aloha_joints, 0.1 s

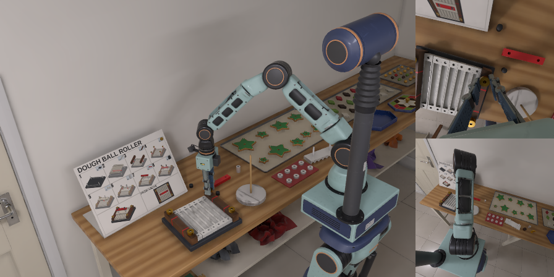R joints -16 45 21 94 -21 44 -161, 492 272 87, 1 0 -100, 46 -89 0, 25. Torso joints 448. Base. Camera -659 1147 1210, 68 -52 -52, -64 -77 -6
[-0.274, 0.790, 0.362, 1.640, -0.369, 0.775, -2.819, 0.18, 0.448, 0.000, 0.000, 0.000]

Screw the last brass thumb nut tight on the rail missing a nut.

[-0.275, 0.794, 0.361, 1.639, -0.371, 0.771, -2.818, 0.09, 0.448, 0.000, 0.000, 0.000]
